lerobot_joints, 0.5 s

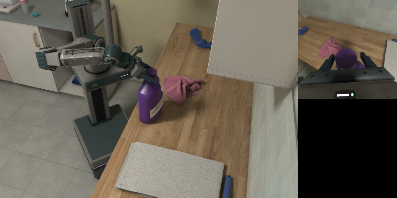R joints 59 71 108 104 -45 55 -27, 564 125 266, 21 75 -63, 96 -28 0, 83. Torso joints 547. Camera 1472 -361 1092, -64 33 -69, 46 89 -1
{"j1.pos": 58.5, "j2.pos": 71.3, "j3.pos": 108.1, "j4.pos": 104.5, "j5.pos": -45.4, "j6.pos": 54.9, "j7.pos": -27.4, "grip.pos": 76, "t1.pos": 546.7}

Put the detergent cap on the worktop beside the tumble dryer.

{"j1.pos": 69.0, "j2.pos": 43.3, "j3.pos": 102.4, "j4.pos": 121.8, "j5.pos": -76.1, "j6.pos": 29.6, "j7.pos": 41.4, "grip.pos": 76, "t1.pos": 546.4}
